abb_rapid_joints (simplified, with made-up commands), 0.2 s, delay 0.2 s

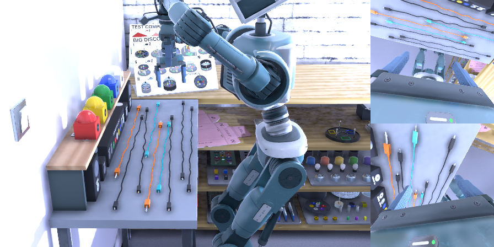R joints 63 79 -57 117 -85 98 -80, 360 -351 138, -6 9 -99, -88 -47 1, 110. L joints 132 25 -94 101 130 -97 77, 349 55 357, 0 0 -100, 0 -100 0, 110. Torso joints 401. Base. Camera 271 1647 780, 1 -92 -39, -100 -1 -1
T_ROB_R: MoveAbsJ [63.5,79.0,-57.0,117.0,-84.9,98.2,-80.5], v10, fine, tool0;
T_ROB_R: g_MoveTo 110.0;
T_ROB_L: MoveAbsJ [131.8,24.7,-93.6,100.7,129.9,-96.6,77.1], v10, fine, tool0;
T_ROB_L: g_MoveTo 110.0;
Set_torso [400.6];
Set_base [0.0,0.0,0.0];

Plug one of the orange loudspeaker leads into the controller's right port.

T_ROB_R: MoveAbsJ [82.6,69.3,-79.4,119.5,-91.6,98.4,-66.5], v500, fine, tool0;
Set_base [-0.2,0.2,0.0];
